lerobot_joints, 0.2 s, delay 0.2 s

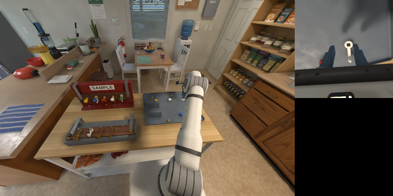R joints 25 60 58 0 63 -100, 702 -304 72, 0 0 -100, 96 -27 0, 40. Torso joints 554. Base. Camera 7 140 731, 73 -9 -68, -12 -99 0
{"j1.pos": 25.4, "j2.pos": 59.8, "j3.pos": 57.6, "j4.pos": 0.2, "j5.pos": 62.8, "j6.pos": -100.1, "grip.pos": 37, "t1.pos": 553.7, "forward.pos": 0.0, "left.pos": 0.0, "turn_left.pos": 0.0}

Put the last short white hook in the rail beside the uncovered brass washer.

{"j1.pos": 26.2, "j2.pos": 63.2, "j3.pos": 52.0, "j4.pos": -0.1, "j5.pos": 64.9, "j6.pos": -102.2, "grip.pos": 37, "t1.pos": 553.7, "forward.pos": 0.1, "left.pos": 0.0, "turn_left.pos": 0.0}
